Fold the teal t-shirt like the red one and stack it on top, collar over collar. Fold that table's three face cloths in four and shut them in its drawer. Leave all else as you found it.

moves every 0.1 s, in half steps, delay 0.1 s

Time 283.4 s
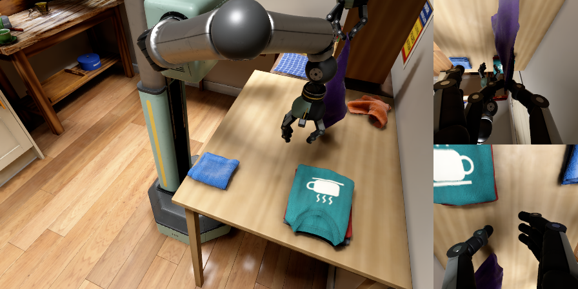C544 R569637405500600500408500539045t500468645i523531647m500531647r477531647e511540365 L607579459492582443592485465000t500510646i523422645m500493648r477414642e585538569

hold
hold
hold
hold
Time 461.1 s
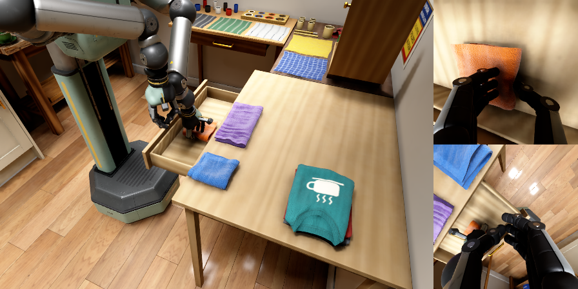C544 R460638426500600500407500463000t500492644i523503646m500506648r477502646e399539394 L482692472512596527462530412030t500524644i523479646m500477645r477479646e473580513

L496498495491500504500t500500501m500500501
L496498495491500504500
L496498495491500504500
L496496495491500504500
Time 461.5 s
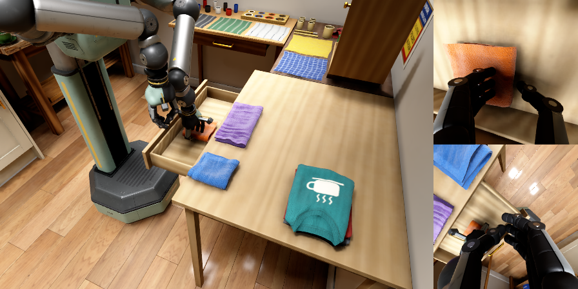C544 R460638426500600500407500463000t500492644i523503646m500506648r477502646e399539394 L482692471509597521461523411037t500528645i523474647m500473646r477474646e476579515

L496496495490500502500
hold
L499498503498500501500
hold
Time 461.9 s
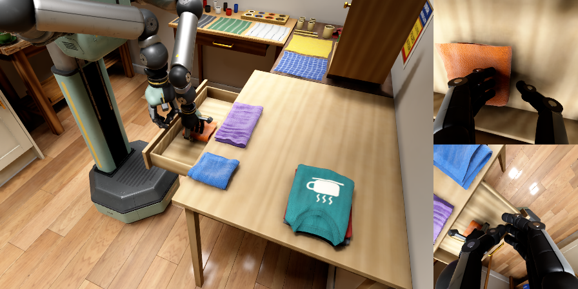C544 R460638426500600500407500463000t500492644i523503646m500506648r477502646e399539394 L481692470507598516461517410037t500528645i523474647m500474646r477474646e479578518

hold
L499480503496500502500
L502460506491500504500
L508440514487500506500
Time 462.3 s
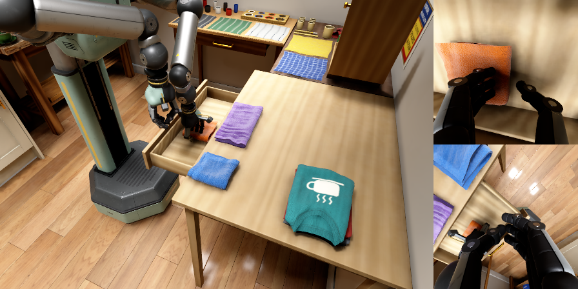C544 R460638425500600500407500463000t500492644i523503646m500506648r477502646e399539394 L481690469507599515461516410037t500528645i523474647m500474646r477474646e480577520

L513426525487500506500
L521428539491500504500
L529436551493500503500
L532442558494500502500
